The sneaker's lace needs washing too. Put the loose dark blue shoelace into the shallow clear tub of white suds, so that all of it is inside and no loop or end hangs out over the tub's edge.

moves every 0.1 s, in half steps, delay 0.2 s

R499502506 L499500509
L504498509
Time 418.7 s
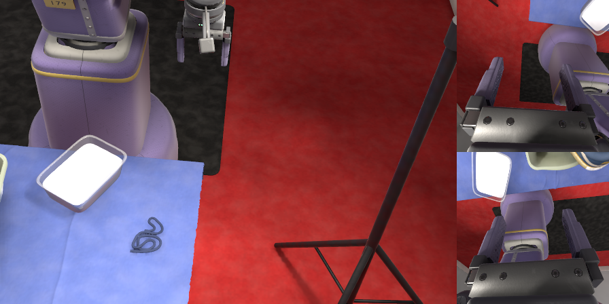C547 R401677460499600499400499506068e359639500 L501679473502600498400502507068e524642529

L513502505498498503500
L530510501492496505500
L550518497489494507500
L567530498487494511500
L575548498487496511500
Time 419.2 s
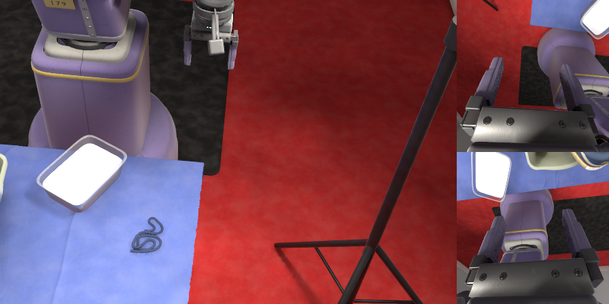C547 R401677460499600500400499506068e359639500 L506680472498600495400499505068e526645530

L575570498487500511500
L567592498487504511500
L548614494489510510500e493576489
L522632490494518506500e486562480
L492640482498526503500e483544469
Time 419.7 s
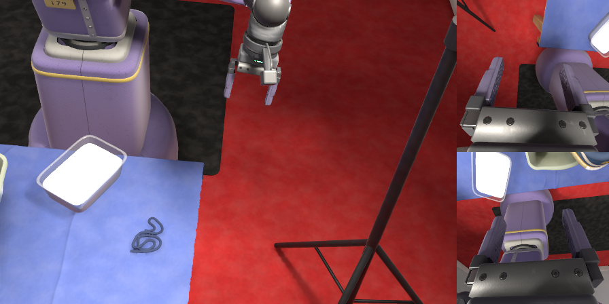C547 R401677460499600500400499506068e359639500 L525698467486597483401486506068e529672530

L458638468498536499500e469556442
L429622455496544495500
L406600446495552492500
L396578445494556490500
L395556446494556487500
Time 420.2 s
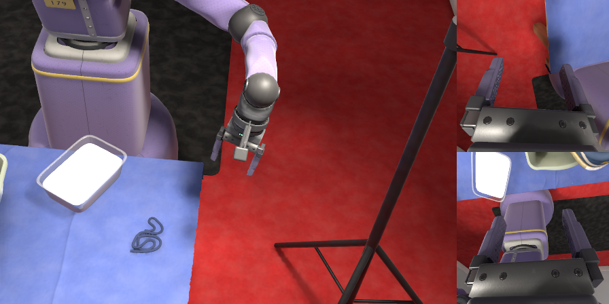C547 R401677460499600500400499506068e359639500 L516733455479597487408485537068e524687523

L402536453492550486500
L417520464492544486500
L436508474493534489500
L458502484493522491500
L479500497496510495500
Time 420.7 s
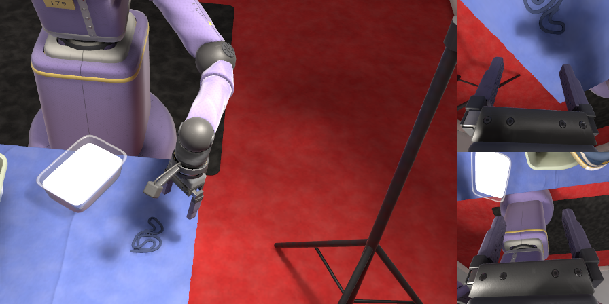C547 R401677460499600500400499506068e359639500 L491745442485599492434496575068e508697505

hold
L499500506499500502500
L499500506
hold
hold
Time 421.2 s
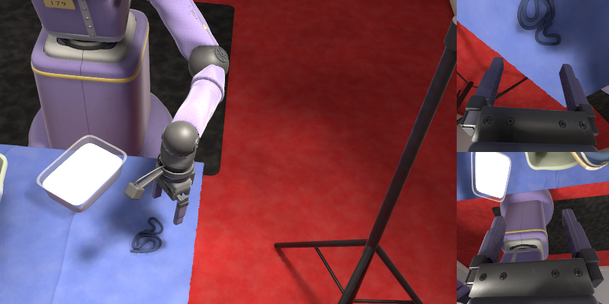C547 R401677460499600500400499506068e359639500 L487745439487599491440500580068e504698502

hold
L499498509
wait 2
L499500506
hold
L495504504
L480532495
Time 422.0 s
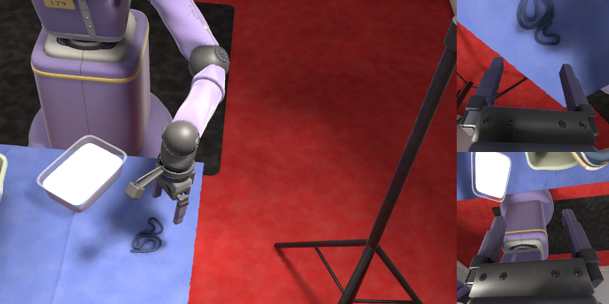C547 R401677460499600500400499506068e359639500 L487745440487599491440500580068e505698502

L465560484
L465570484
L472564493
L482546503
L493530512
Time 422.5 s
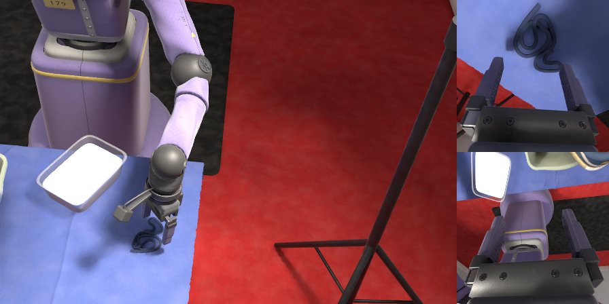C547 R401677460499600500400499506068e359639500 L481759435487599492440499580068e496700498

L498512515
hold
hold
R503502502 L495498516499502502500
R505502503 L495498516
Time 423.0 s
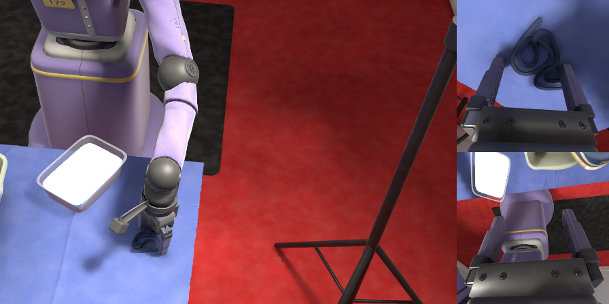C547 R400677460499600500400499506068e359639500 L480765434488599491440500580067e490701495

hold
hold
hold
L495494516500500500460
L495494516500500500460
L495494513499502502460
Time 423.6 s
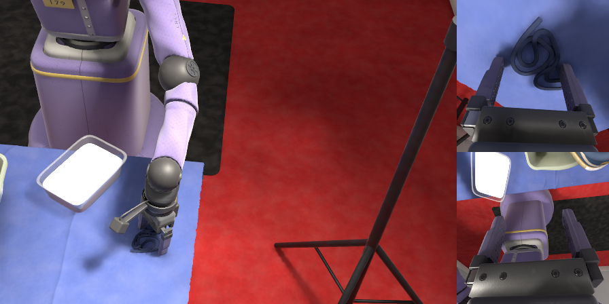C547 R401678460499600500400499505068e359639499 L480764434488599491440500580067e490701495

L492494514499502502460
R501500505 L485494514499502502460
L481494512499504502490
R500500504 L482494510499504502490
L484494511498502503493
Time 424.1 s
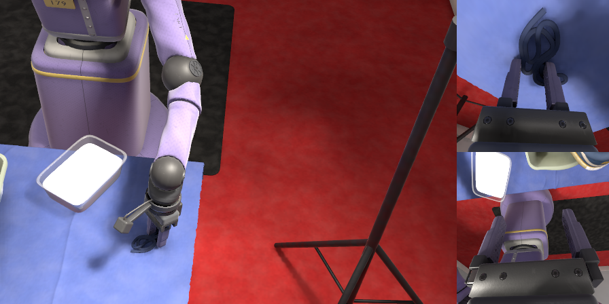C547 R401677460499600500400499506068e359639499 L482765435488599491439500579020e491701496

L488494504495504504490
L492494509498500503493
R501502505 L491492511497500501494
L492478509496502502494
L492460509496502502495
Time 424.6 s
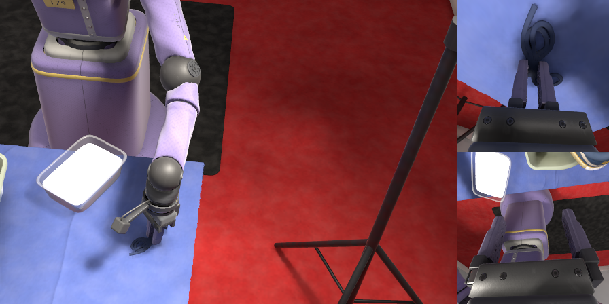C547 R401677460499600500400499506068e359639500 L481764435488599492439499580012e491701496

L497438510497500501500
L495422509
L488414509
L483416509
L481426512
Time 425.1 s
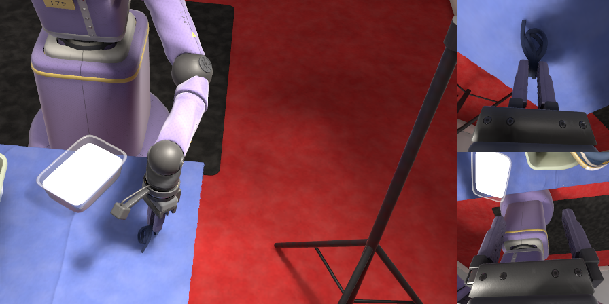C547 R401677460499600500400499506068e359639500 L481752435488599491439500579010e496700498

L482442515
L490468513
hold
hold
hold
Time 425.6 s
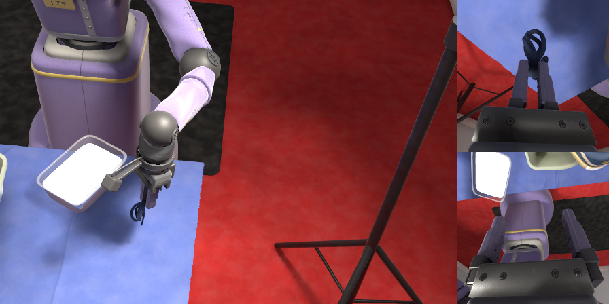C547 R401677460499600500400499506068e359639500 L478737437488599490440500580010e500697498

hold
hold
hold
hold
hold
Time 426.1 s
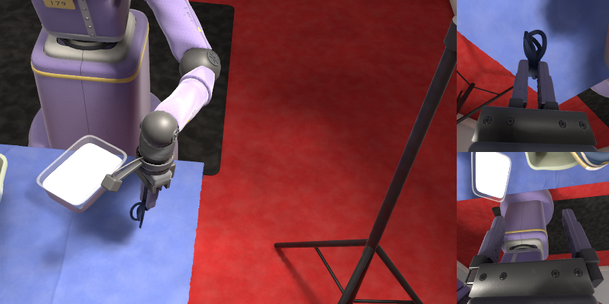C547 R401677460499600500400499506068e359639500 L478737437487599490440500580010e500697498

hold
hold
hold
hold
hold
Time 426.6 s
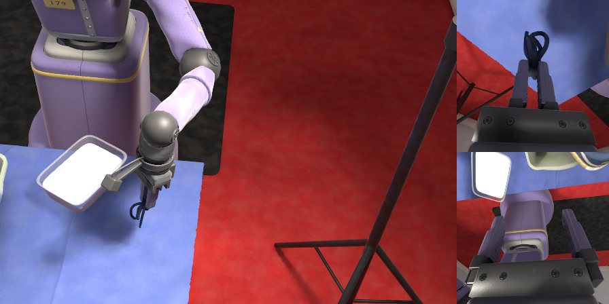C547 R401677460499600500400499506068e359639500 L478737437487599490440500580010e500697498

hold
hold
hold
hold
hold
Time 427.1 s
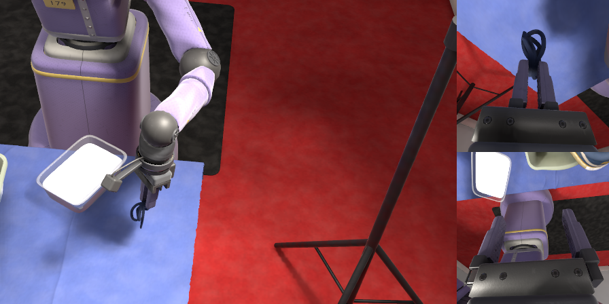C547 R401677460499600500400499506068e359639500 L478737437487599490440500580010e500697498

hold
hold
hold
L494498510
L475498527501500498500
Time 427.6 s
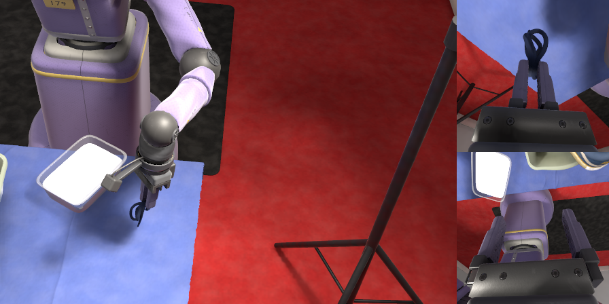C547 R401677460499600500400499506068e359639500 L478737437487599490440500580010e500697498

L455500545505500496500
L438502561506500494500
L429502569507500492500
L424500573507498492500
L421500574507500492500e464510486
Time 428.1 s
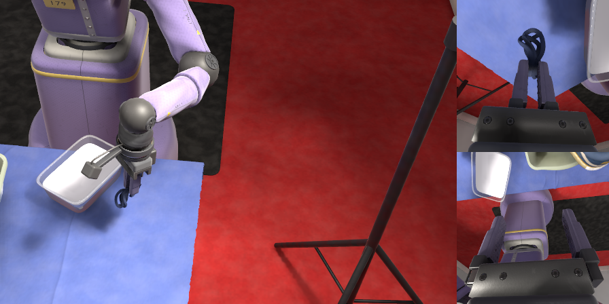C547 R401677460499600500400499506068e359639500 L467737446492599493440501580010e499700500

L421502574507500492500e469496477
L426508570508500495500e469492474
L438534561508500495500e464506486
L453562547505500496500
L475578527
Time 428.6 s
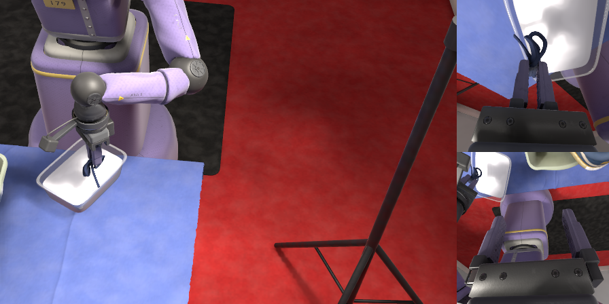C547 R401677460499600500400499506068e359639500 L447739465499600498440501580009e494703499

L493578512
L501568505
L502554504
L502530504
L501510503
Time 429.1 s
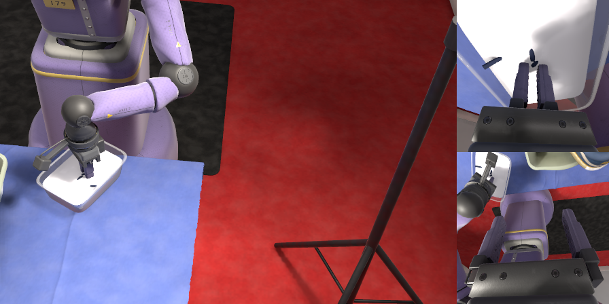C547 R401677460499600500400499506068e359639500 L442758469500600500440500580009e489709502

hold
hold
hold
L501498503500500500528
hold
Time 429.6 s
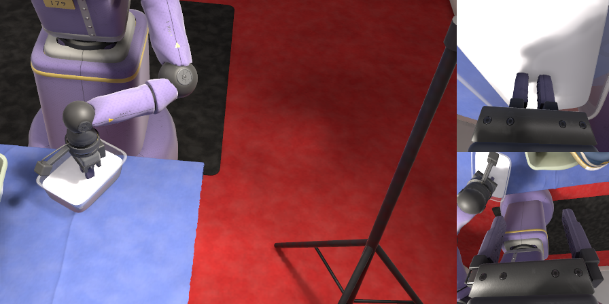C547 R401677460499600500400499506068e359639500 L442761469500600500440500580009e489710503

hold
hold
hold
hold
hold
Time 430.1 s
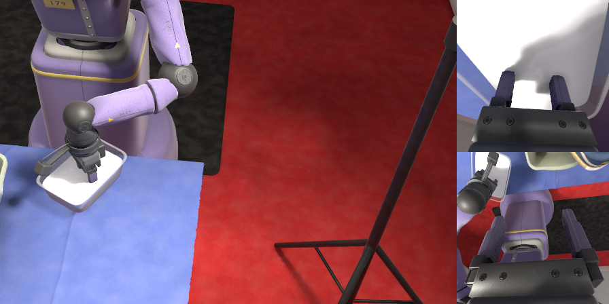C547 R401677460499600500400499506068e359639500 L442761469500600500440500580037e489710503

L502486504
L502466504
L501446503
L500432504
L501424503
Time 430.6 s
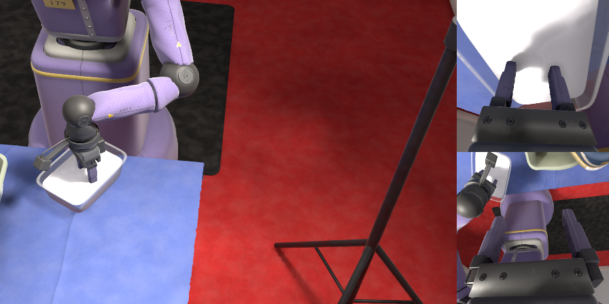C547 R401677460499600500400499506068e359639500 L442756469500600500440500580037e490709503

L500422504e496464463
L500428504e499454460
L501440503e498456464
L500462504e494472475
L500484504
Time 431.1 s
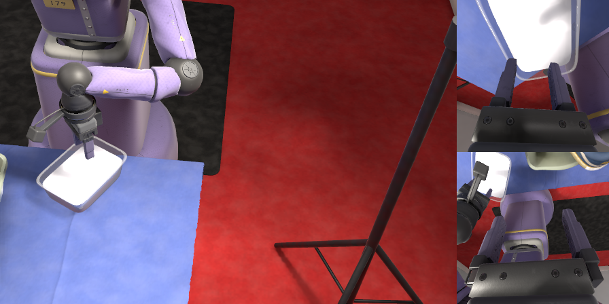C547 R401677460499600500400499506068e359639500 L442735469500600499440501580037e492701496

hold
hold
hold
hold
hold
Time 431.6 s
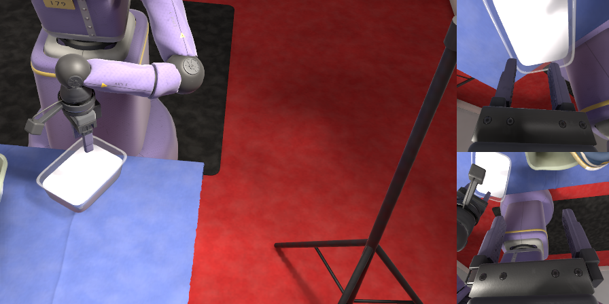C547 R401677460499600500400499506068e359639500 L442732469500600500440500580037e492698494

hold
hold
hold
hold
hold
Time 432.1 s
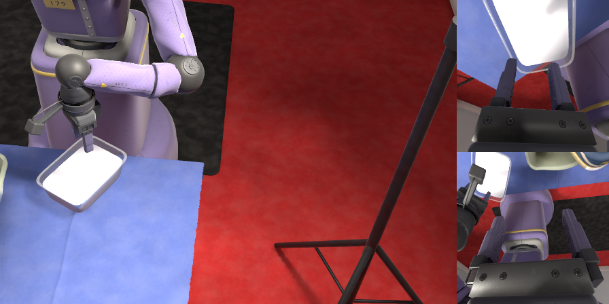C547 R401677460499600500400499506068e359639500 L442732469500600500440500580037e492698494

hold
hold
hold
hold
hold
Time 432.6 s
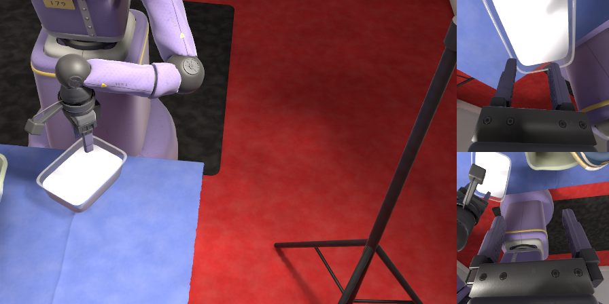C547 R401677460499600500400499506068e359639500 L442732469500600500440500580037e492698494

hold
hold
hold
hold
hold
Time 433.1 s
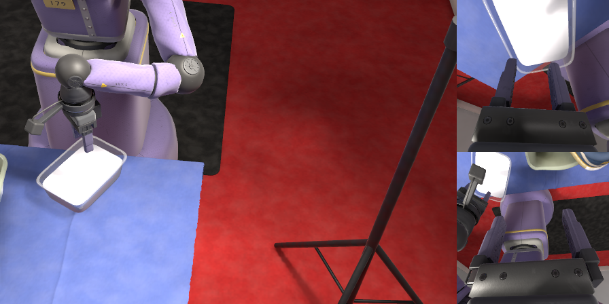C547 R401677460499600500400499506068e359639500 L442732469500600500440500580037e492698494

done
